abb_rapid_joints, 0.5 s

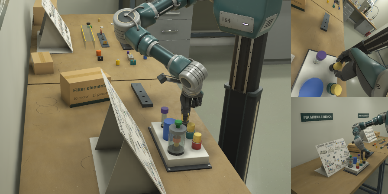R joints 69 22 -103 103 -85 96 54, 315 -32 89, 1 1 -100, -86 -50 -1, 26, tips 15 26 124, 24 68 125, 6 68 125, -10 41 60, -21 40 55. Torso joints 839. Base. Camera 1503 671 803, -72 -54 -43, -61 79 5
MoveAbsJ [68.5,21.7,-103.1,102.9,-85.0,95.9,54.3], vmax, fine, tool0;
g_MoveTo 26.5;
Set_thumb [15.1,26.2,123.9];
Set_index [23.9,67.5,125.3];
Set_middle [5.9,67.8,125.5];
Set_ring [-9.9,41.2,60.1];
Set_little [-21.5,39.9,55.3];
Set_torso [838.6];
Set_base [0.0,0.0,0.0];

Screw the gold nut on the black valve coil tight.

MoveAbsJ [79.0,8.1,-122.2,115.8,-106.5,101.3,16.5], vmax, fine, tool0;
g_MoveTo 26.6;
Set_thumb [15.2,26.3,124.0];
Set_index [23.9,68.1,125.3];
Set_middle [5.9,67.1,125.4];
Set_ring [-9.8,39.3,64.8];
Set_little [-21.4,39.6,58.5];
Set_base [0.0,-0.1,0.0];
